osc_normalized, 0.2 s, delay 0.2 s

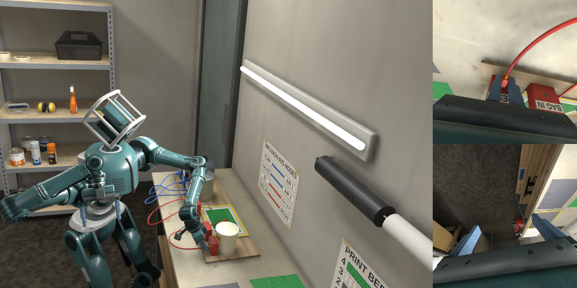R 306 -344 326, 39 -27 -88, 56 83 0, 110. L 532 41 53, 28 30 -91, -72 70 1, 16. Base. Camera 1167 -1177 1137, -42 82 -39, 88 48 7

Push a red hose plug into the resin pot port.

[0.000, 0.000, 0.000, 0.000, 0.000, 0.000, -1.00, 0.032, 0.032, 0.001, 0.000, 0.000, 0.000, 1.00, -0.002, -0.001, -0.001]
